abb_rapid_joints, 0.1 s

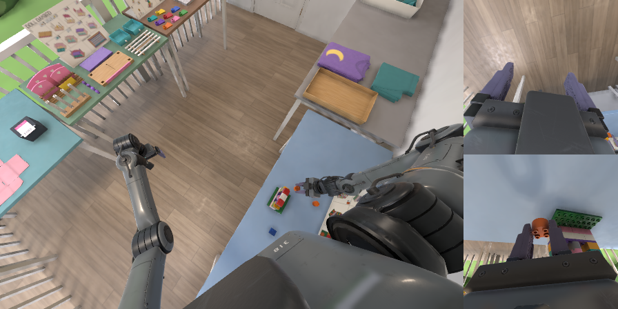R joints -6 78 -87 101 16 -5 36, 88 -406 832, 24 28 -93, -75 66 0, 30. L joints 32 -3 -4 61 -3 -93 8, 607 188 980, 0 0 -100, 0 -100 0, 94. Torso joints 706. Base. Camera 205 -28 1731, 27 -17 -95, -53 -85 0
T_ROB_R: MoveAbsJ [-6.0,78.4,-86.7,100.9,16.3,-5.3,36.2], vmax, fine, tool0;
T_ROB_R: g_MoveTo 30.1;
T_ROB_L: MoveAbsJ [32.2,-3.0,-4.4,61.0,-3.1,-93.3,8.4], vmax, fine, tool0;
T_ROB_L: g_MoveTo 94.0;
Set_torso [705.6];
Set_base [0.0,0.0,0.0];

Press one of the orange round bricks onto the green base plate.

T_ROB_R: MoveAbsJ [-7.8,73.7,-91.9,103.5,28.2,-14.4,43.2], vmax, fine, tool0;
T_ROB_R: g_MoveTo 0.1;
T_ROB_L: MoveAbsJ [32.2,-3.0,-4.4,60.9,-3.1,-93.2,8.4], vmax, fine, tool0;
Set_base [-0.1,0.0,0.0];
